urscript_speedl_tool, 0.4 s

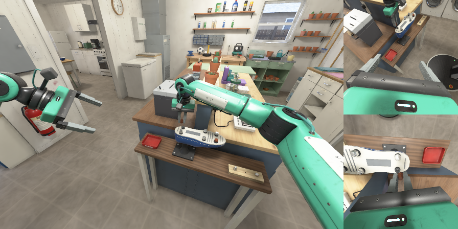R 55 396 534, -2 100 4, -99 -2 12, 15. L -274 245 359, 68 65 34, 16 32 -93, 110. Base. Camera 618, 0 55 83, 100 0 0

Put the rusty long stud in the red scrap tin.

speedl(in_tool([0.013, 0.119, 0.011, -0.60, -0.65, 1.06]), a=5) # right
rq_move(254) # right
speedl(in_tool([0.000, 0.000, 0.000, 0.00, 0.00, 0.00]), a=5) # left
rq_move(0) # left
set_base([0.000, 0.000, 0.000])
